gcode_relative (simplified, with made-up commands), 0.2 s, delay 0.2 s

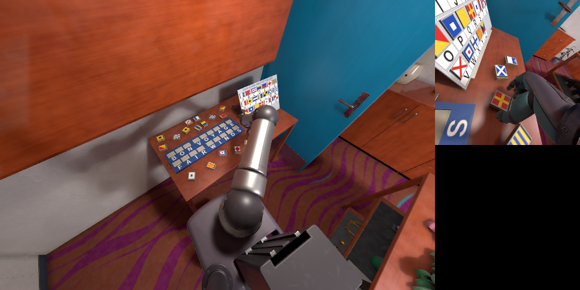R 536 -490 47, 17 -4 -98, -21 -98 0, 38, tips 15 10 125, 15 82 125, 6 44 74, -10 40 66, -21 39 59. Base. Camera 7 116 900, 52 -29 -81, -48 -88 0

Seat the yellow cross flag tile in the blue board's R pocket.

G91 G1 X0.3 Y0.3 Z-4.2 A0.0 B0.0 C0.0 S24.7
M100 (thumb) 0.0 -4.5 0.0
M100 (index) 0.0 1.4 0.0
